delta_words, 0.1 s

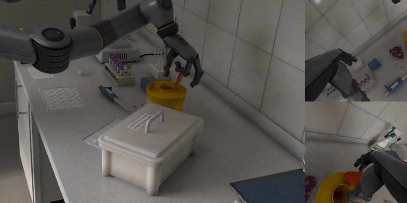R 122 471 1195, -8 99 6, 92 10 -39, 72, tips 17 2 124, 28 91 124, 6 91 124, -13 40 66. L -133 350 1464, 0 100 0, -92 0 -39, 96, tips 17 13 122, 29 -106 123, 6 -107 125, -18 -107 121. Camera 652, 3 42 91, 100 -8 0

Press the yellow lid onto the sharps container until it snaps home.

R up 1 open 1t500500500i500500500m500500500r500500500 L right 0
